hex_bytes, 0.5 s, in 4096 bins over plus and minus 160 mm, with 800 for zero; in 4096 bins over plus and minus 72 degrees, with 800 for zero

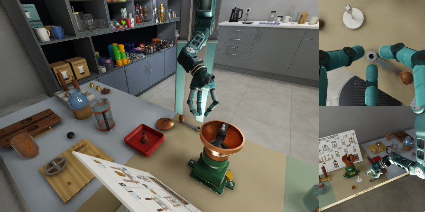R 152 358 464, -6 84 -53, -82 26 51, 25, tips 0 -21 150, 18 10 150, -17 10 150. Base. Camera 447, -2 56 83, 100 3 0

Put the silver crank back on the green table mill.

7888468F872E68280DC108007C581683F8268227BB82681C800800800
